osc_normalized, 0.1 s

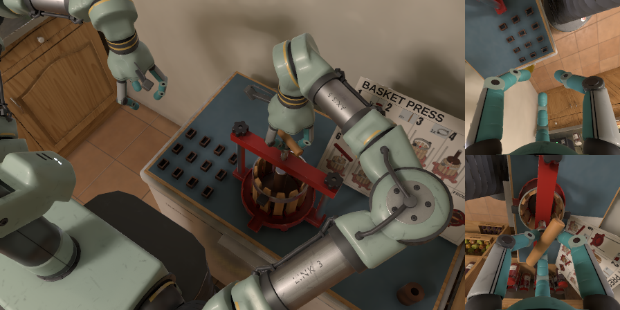R 475 -144 313, 1 -1 -100, 90 -43 2, 13, tips 0 -13 146, 13 7 147, -13 8 147. L 391 190 341, 0 -1 -100, -100 -10 0, 46, tips 0 31 146, 27 -16 147, -27 -15 147. Base. Camera 46 -311 990, 42 31 -85, 56 -83 -3

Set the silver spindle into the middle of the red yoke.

[-0.003, -0.001, -0.002, -0.002, 0.005, -0.334, 0.83, 0.000, 0.000, 0.000, 0.000, 0.000, 0.000, 0.000, 0.000, 0.000, 0.000, 0.000, 0.000, 0.000, 0.000, 0.000, 0.36, 0.000, 0.000, 0.000, 0.000, 0.000, 0.000, 0.000, 0.000, 0.000, 0.000, 0.000, 0.000]
